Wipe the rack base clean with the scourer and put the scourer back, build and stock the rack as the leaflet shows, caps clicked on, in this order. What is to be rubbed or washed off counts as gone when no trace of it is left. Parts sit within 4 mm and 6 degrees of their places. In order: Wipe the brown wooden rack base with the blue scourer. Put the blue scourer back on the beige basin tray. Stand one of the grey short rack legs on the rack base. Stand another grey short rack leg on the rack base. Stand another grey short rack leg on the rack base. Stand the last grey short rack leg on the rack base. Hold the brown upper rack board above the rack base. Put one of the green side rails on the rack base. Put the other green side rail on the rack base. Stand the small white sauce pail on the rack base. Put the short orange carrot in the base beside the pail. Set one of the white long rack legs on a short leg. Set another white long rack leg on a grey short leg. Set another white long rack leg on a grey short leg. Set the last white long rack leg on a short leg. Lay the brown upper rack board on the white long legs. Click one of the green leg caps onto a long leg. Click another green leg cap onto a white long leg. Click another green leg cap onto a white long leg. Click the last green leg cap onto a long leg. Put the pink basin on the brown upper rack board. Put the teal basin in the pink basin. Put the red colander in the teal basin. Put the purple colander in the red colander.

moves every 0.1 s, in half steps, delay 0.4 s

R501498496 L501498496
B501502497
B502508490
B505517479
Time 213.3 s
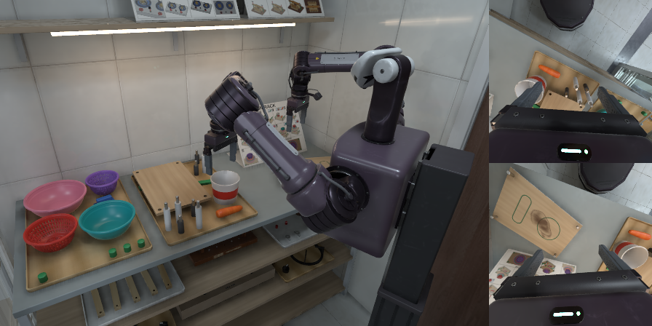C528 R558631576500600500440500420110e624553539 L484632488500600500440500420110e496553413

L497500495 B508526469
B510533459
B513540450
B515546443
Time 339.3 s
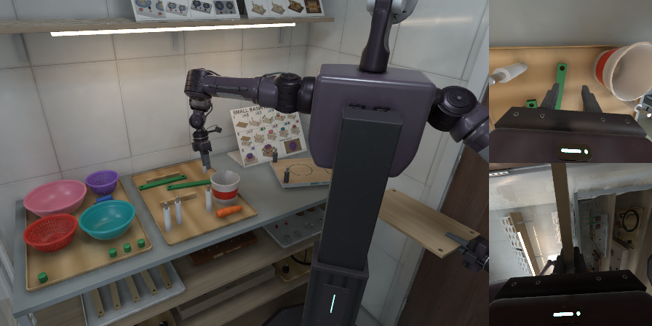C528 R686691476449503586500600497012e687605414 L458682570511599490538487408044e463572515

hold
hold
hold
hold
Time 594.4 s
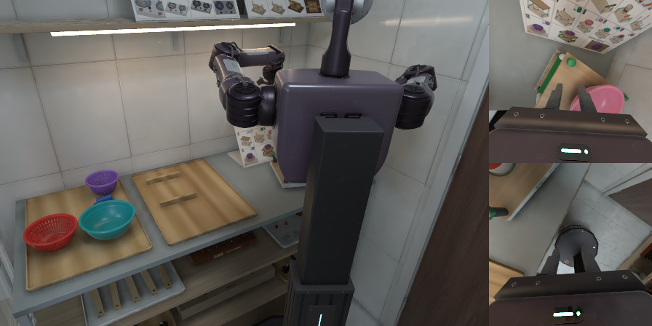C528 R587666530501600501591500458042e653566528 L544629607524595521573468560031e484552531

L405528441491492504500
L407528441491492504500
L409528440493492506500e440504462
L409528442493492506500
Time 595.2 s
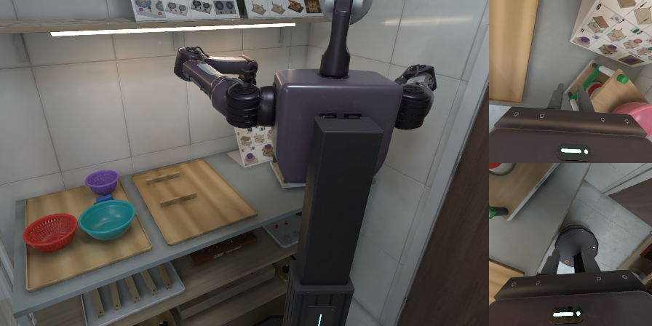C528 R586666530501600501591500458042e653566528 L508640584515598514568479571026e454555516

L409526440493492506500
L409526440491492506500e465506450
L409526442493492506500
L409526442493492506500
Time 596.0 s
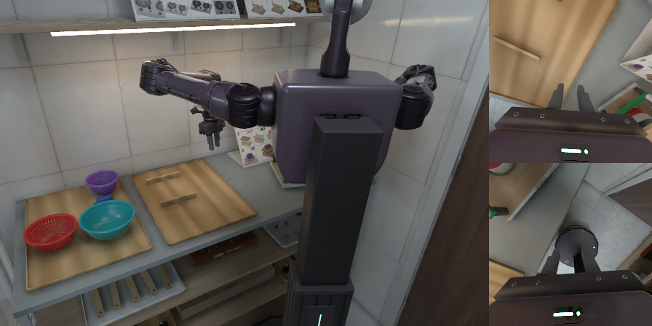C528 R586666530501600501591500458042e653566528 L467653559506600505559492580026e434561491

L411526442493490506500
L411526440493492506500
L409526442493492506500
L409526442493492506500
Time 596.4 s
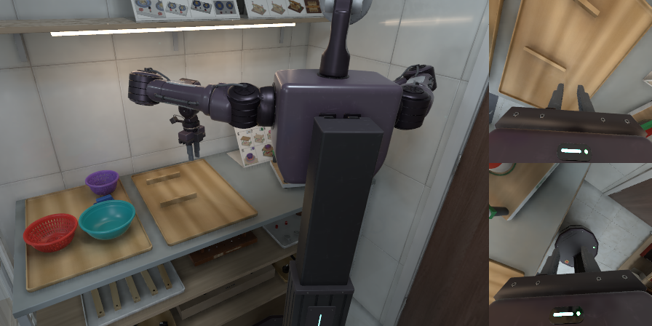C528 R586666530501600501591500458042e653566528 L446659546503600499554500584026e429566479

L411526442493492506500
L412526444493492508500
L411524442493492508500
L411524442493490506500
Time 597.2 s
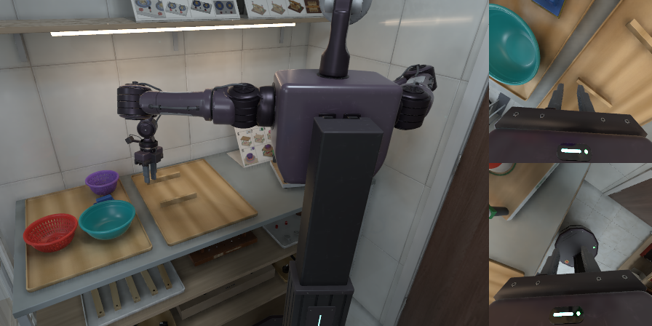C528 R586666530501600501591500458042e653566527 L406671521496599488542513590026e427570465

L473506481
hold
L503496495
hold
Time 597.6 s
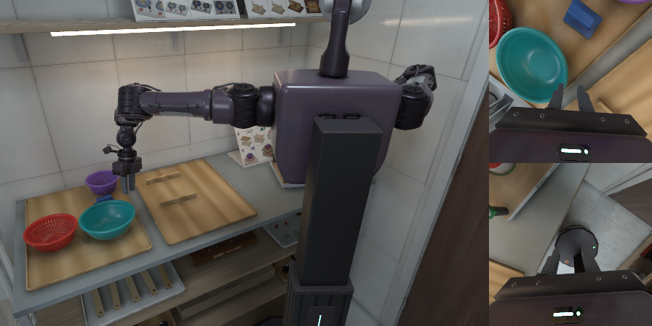C528 R586666530501600501591500458042e653566527 L389677511494598482537519591026e427571467

L502500498
L503520495500498500500
L505540493
L503540493500500502500
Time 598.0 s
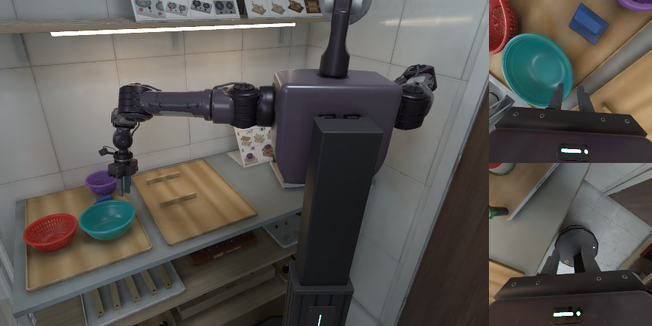C528 R586666530501600501591500458042e653566527 L388677510493598482537519591026e427571467

L501530494500500502474
L501516494
L501504496
hold
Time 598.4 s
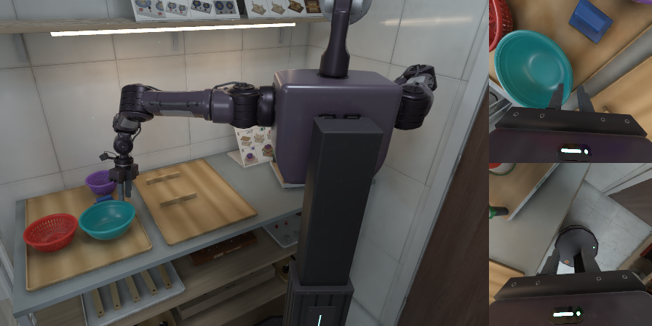C528 R586666530501600501591500458042e653566527 L388684509493598482537519591026e427573470

hold
hold
hold
hold
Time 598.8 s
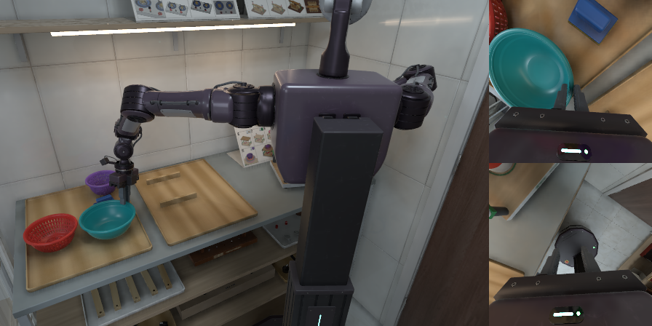C528 R586666530501600501591500458042e653566527 L388686508493598482536519591011e428573472

L504496499
L506496501
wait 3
L506474499502498500500
L515450503500496500500
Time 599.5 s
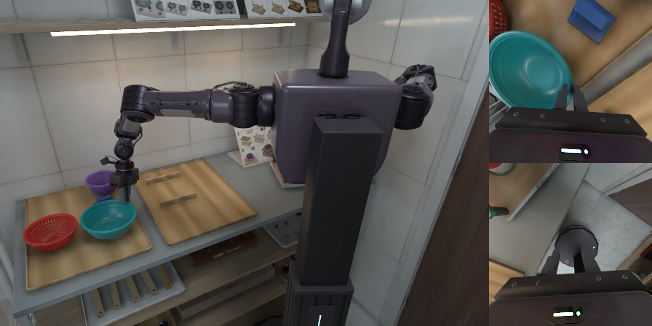C528 R586666530501600501591500458042e653566527 L389686509493598482537519591011e428573472

L540446514500488500500
L568452528500478500500
L583452535498472500500
L589452540498470500500
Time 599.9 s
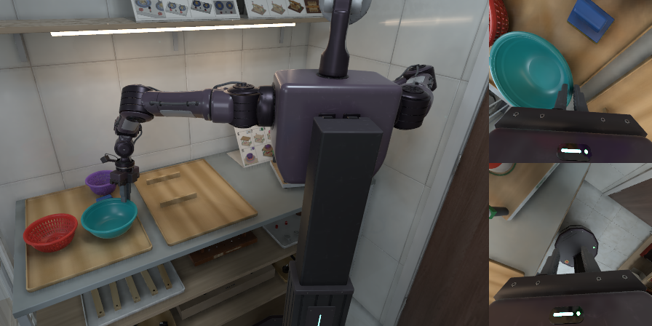C528 R586666530501600501591500458042e653566527 L390681509493598483535519592011e427572468

L591452541500470498500
L591452539500472498500
L584456537500474500500
L577460534500476500500
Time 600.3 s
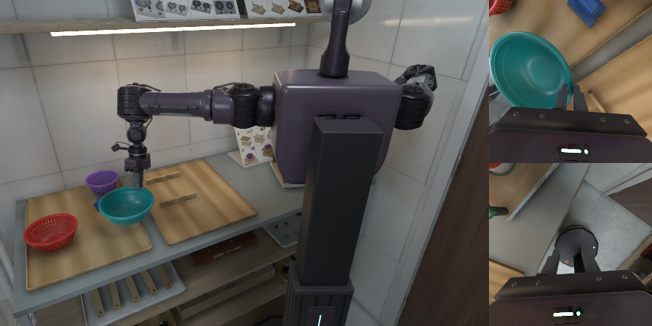C528 R586666530501600501591500458042e653566527 L406671517496598482516519597011e427571466

L577460534500474498500
L584456537500472498500
L589452540500470500500e515450550
L591452539498470500500
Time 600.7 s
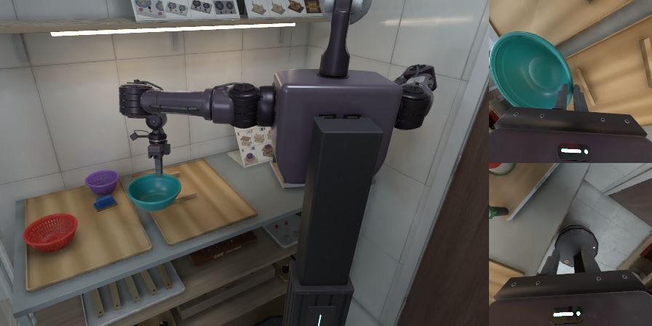C528 R586666530501600501591500458042e653566528 L424662526500598481496519598011e427569470

L591450539500470500500
L592454537500470498500e521468549
L591452539500470498500e526462554
L589450542500470498500e531466557
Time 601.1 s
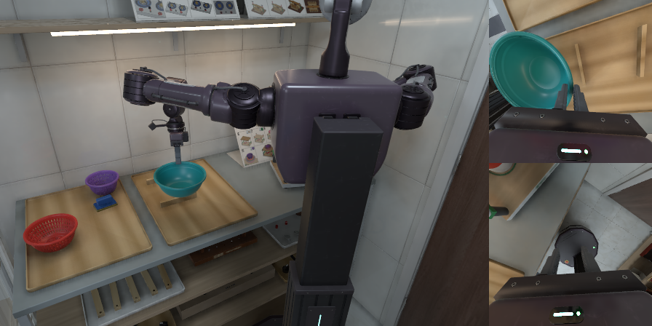C528 R586666530501600501591500458042e653566528 L443652536504598482475519595011e430561479

L591452541500470500500
L591454541500470500500e536468551
L591452541500470498500e542460552
L591450541500470498500e545456547
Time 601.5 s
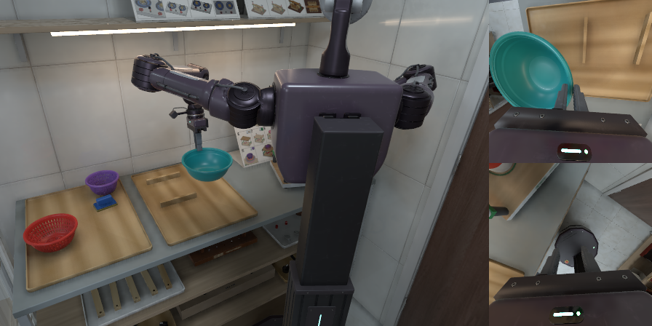C528 R586666530501600501591500458042e653566528 L462641545509598483454519586011e434554489

L591452541502470500500e549458547
L589452540500470500500e552470548
L589452540500470500500e555470545
L589454542500470498500e560466542
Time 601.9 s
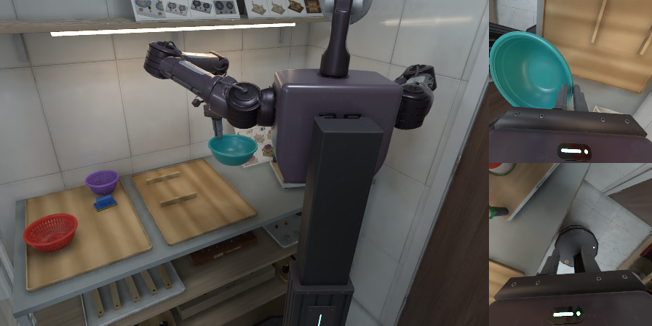C528 R586666530501600501591500458042e653566528 L482631555513598485435519573011e443545499

L589452542500470498500e562472542
L589452540502472500500e566474539
L591454539502472500500e571474535
L591454541500470500500e575480535
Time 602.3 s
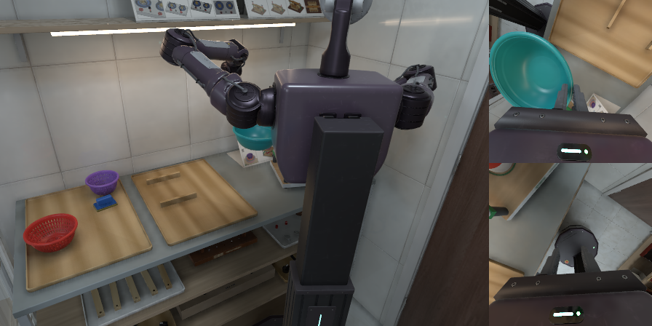C528 R586666530501600501591500458042e653566528 L502621565516598489420519556011e454538508

L589460542500470500500e578490536
L587468540500470498500e577496534
L580480536502472498500e575494526
L564490531502478500500e566498520
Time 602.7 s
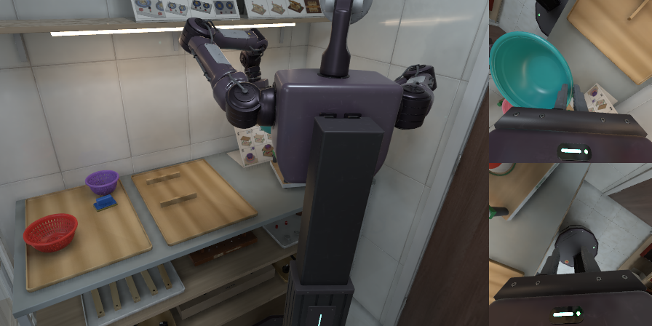C528 R586666530501600501591500458042e653566528 L521611575517598493409519537011e469532516

L557498526502480500500e560510522
L562506529502478498500e565520525
L564516529500478498500
L559524528500480500500
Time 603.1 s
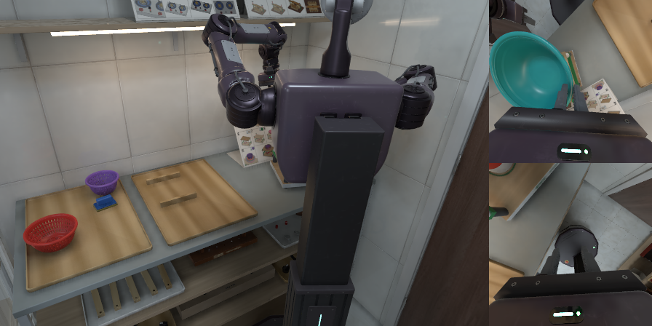C528 R587666530501600501591500458042e653566528 L539607584518598496403519517011e484531522

L550532524502482500500
L541536520502486500500
L541544518502486498500
L547558520502482498500
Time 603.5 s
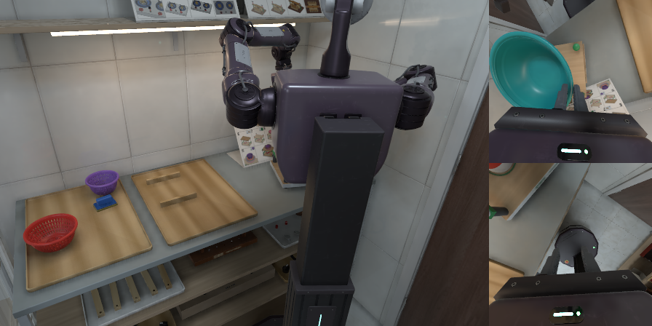C528 R587666530501600501591500458042e653566528 L552610591519598499402519501011e498535527

L541564520500484500500
L523558511
L508540500502498500500
L499516496
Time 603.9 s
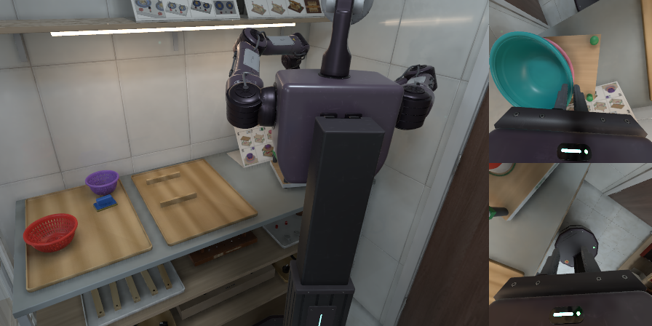C528 R587666530501600501591500458042e653566528 L563621597519598502403520489011e508544530

hold
hold
L497498495
L499502494
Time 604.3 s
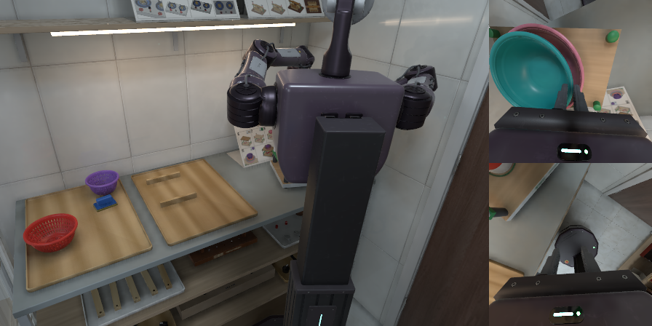C528 R587666530500600501591500458042e653566528 L567630599519598503403519485011e513550531

L500510492502500502500
L500514490503500503500
L498514490503500505500
L498512492503500503500
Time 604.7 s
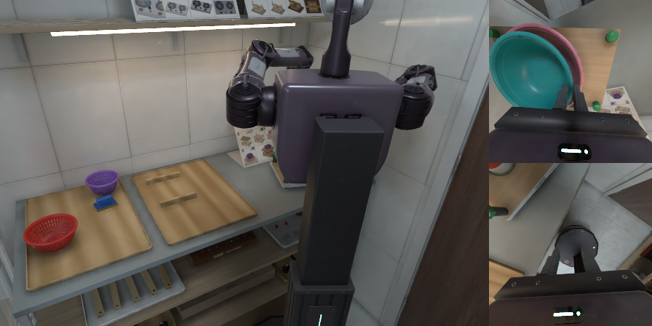C528 R587666530500600501591500458042e653566528 L567630598519598503403519486011e513551532

L499510494
L497508497
hold
hold
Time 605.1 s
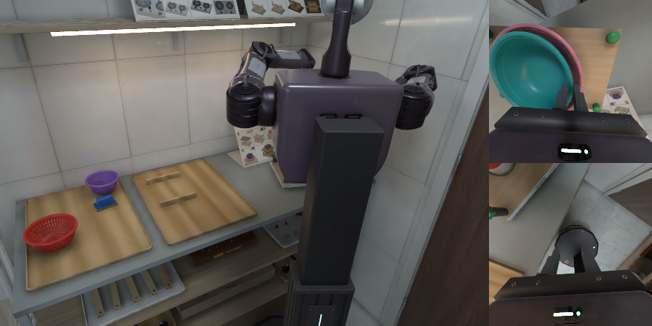C528 R587666530500600501591500458042e653566528 L567633597516599505402516486011e513552532

L497498495
hold
hold
L495498495
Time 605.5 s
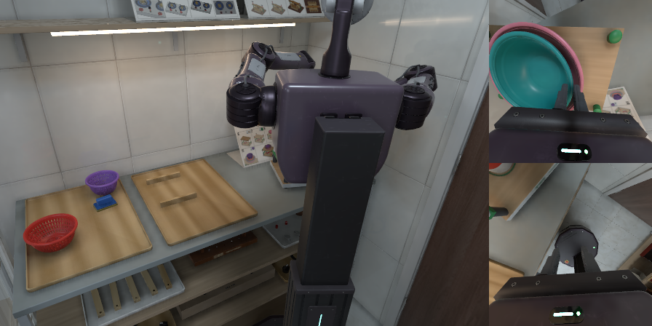C528 R587666530500600501591500458042e653566528 L567635598516599505402517486011e512552532

L493500495500500500511
hold
hold
hold
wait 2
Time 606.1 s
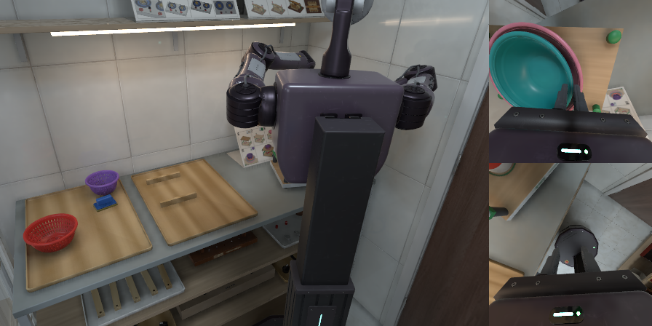C528 R587666530500600501591500458042e653566528 L567635597516599505402516486011e512552532

hold
hold
hold
L497498495
L494498493
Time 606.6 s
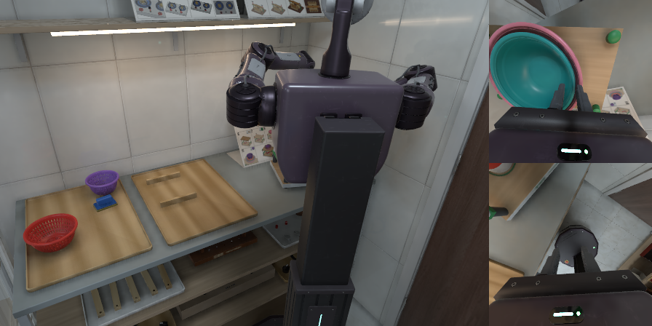C528 R587666530500600501591500458042e653566528 L567635597516599505402516486022e512552532

L492500493
hold
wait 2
L497482495
L497466495
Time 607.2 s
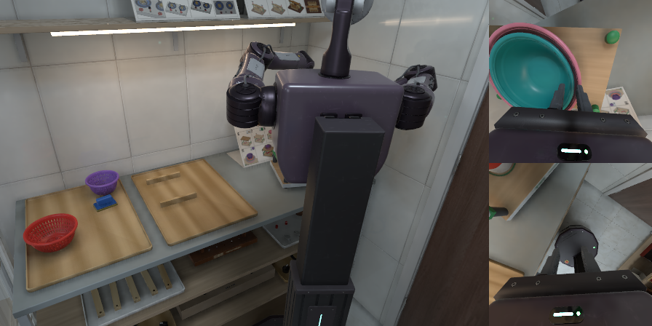C528 R587666530500600501591500458042e653566528 L566635597516599505402516486022e511552532

L497462497
L497470497
L497482495
hold
hold
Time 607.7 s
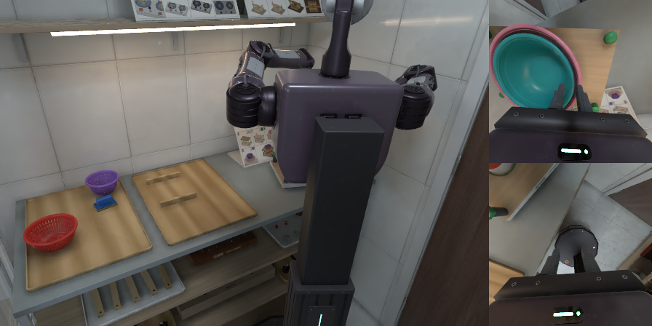C528 R587666530500600501591500458042e653566528 L566630597516599505402516486022e511549531

hold
B498503505
B493513518
B486526536
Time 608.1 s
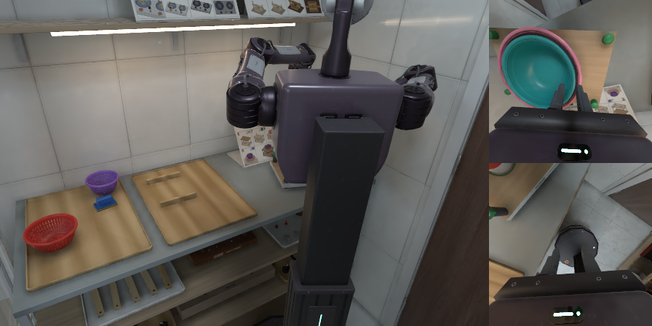C528 R587666530500600501591500458042e653566528 L566627597516599505402516486022e511548531

B481537550
B478542558
B477541557
B480535549
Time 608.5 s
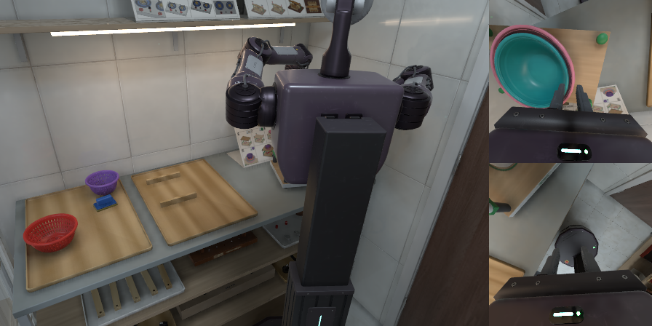C528 R579666529500600500593501463042e642566530 L555628595514599506403515481022e500548525

B487523533
B495510516
B499508512
B500519524
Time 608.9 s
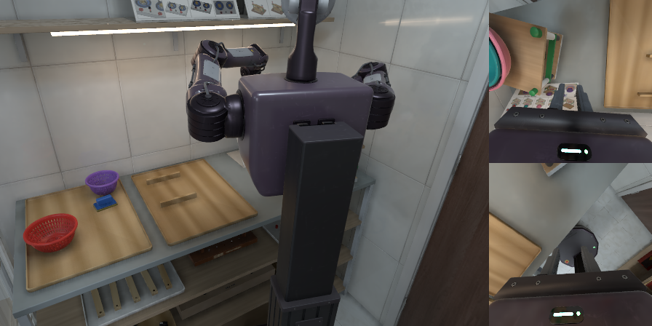C528 R543665518501600501598499479042e610566532 L507627579515598509408518464022e471548504

B498534541
B497545553
B496550558
B497548553
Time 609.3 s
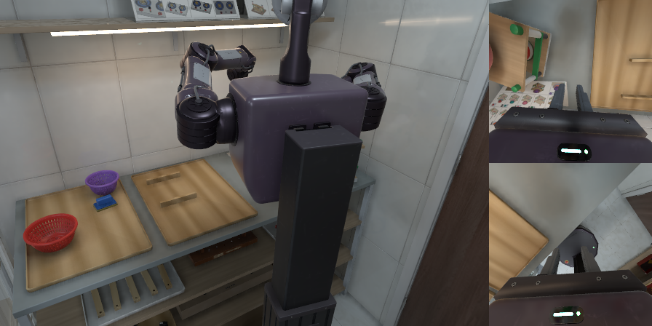C528 R537666518499600500599501485042e598566533 L499628576512599509410515459022e462549497

B497537543
B498521525
hold
hold
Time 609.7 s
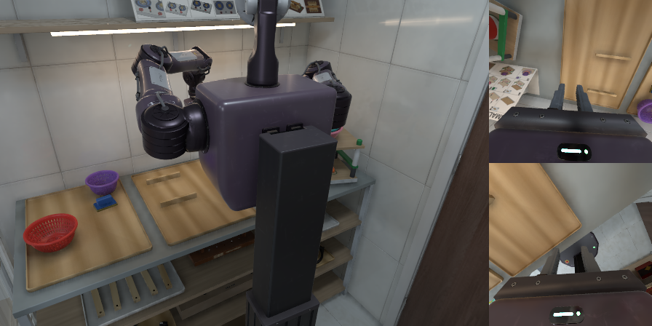C528 R498665506501600501600499502042e559566534 L449627557513598512419518444022e430548475

hold
hold
hold
hold
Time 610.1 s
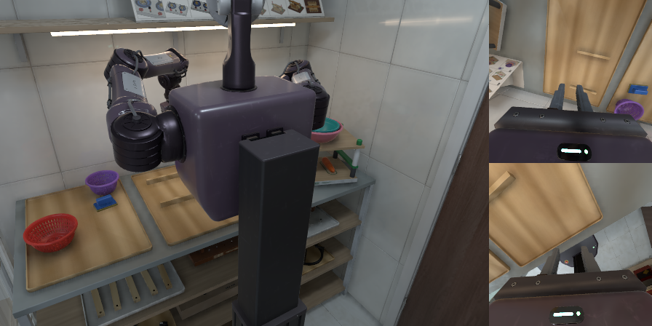C528 R493666504500600501600500506042e553566533 L443627553511599512421516441022e426549469

hold
hold
hold
hold
